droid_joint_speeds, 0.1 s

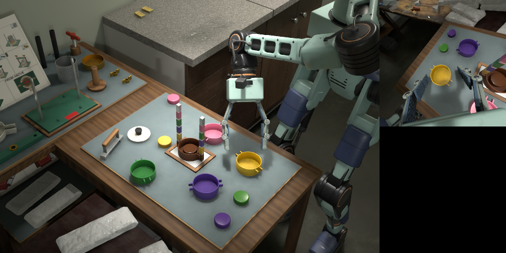R joints -39 94 -62 126 -48 -102 -146, 454 10 86, 38 49 -79, 80 -61 0, 89. Torso joints 397. Base. Camera 1164 635 955, -48 -59 -65, -78 63 0

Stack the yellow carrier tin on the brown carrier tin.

[-0.12, -0.02, -0.02, 0.03, -0.05, 0.04, 0.00, 0.36, 0.000, 0.000, 0.000, 0.00]
